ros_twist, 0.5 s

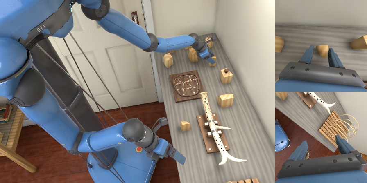R 481 -135 283, 50 10 -86, 86 -15 49, 94. L 489 666 53, 50 26 -82, 36 -93 -8, 50. Base. Camera 627 -450 1130, -36 53 -77, 91 38 -17

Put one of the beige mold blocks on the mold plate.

right_twist: {linear: {x: 0.000, y: 0.000, z: 0.000}, angular: {x: 0.00, y: 0.00, z: 0.00}}
right_gripper: {position: 0.094}
left_twist: {linear: {x: 0.012, y: 0.005, z: -0.021}, angular: {x: 0.00, y: 0.00, z: 0.00}}
left_gripper: {position: 0.050}
cmd_vel: {linear: {x: 0.000, y: 0.000}, angular: {z: 0.000}}
